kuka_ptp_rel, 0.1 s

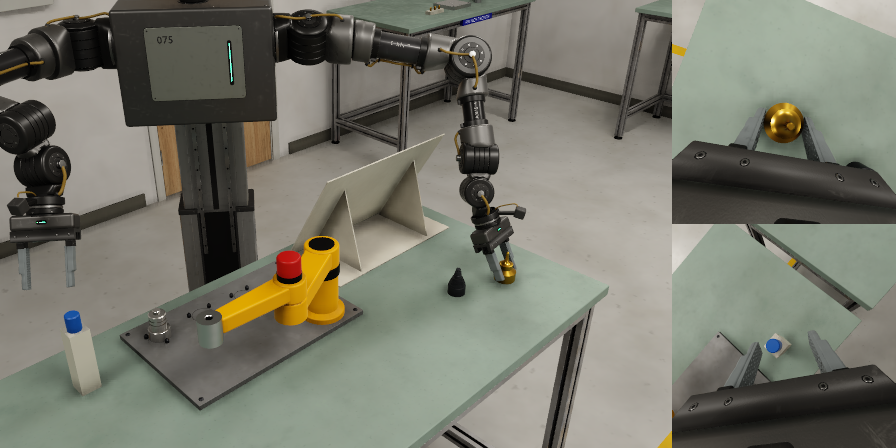R joints 90 39 -97 105 -69 -29 -29, 618 -259 1123, 51 0 -86, 0 -100 0, 65. L joints 63 82 -122 88 -11 -23 -45, 348 706 903, 34 33 -88, 68 -73 -1, 50. Torso joints 925. Base. Camera 1728 135 1824, -87 10 -48, 12 99 0

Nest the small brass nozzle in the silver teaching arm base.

R: PTP_REL {A1 0.00, A2 0.15, A3 0.01, A4 0.16, A5 0.03, A6 -0.03, A7 -0.01}
L: PTP_REL {A1 0.66, A2 0.86, A3 0.45, A4 1.20, A5 -0.94, A6 -0.54, A7 -0.35}
L: GRIP(39.4)
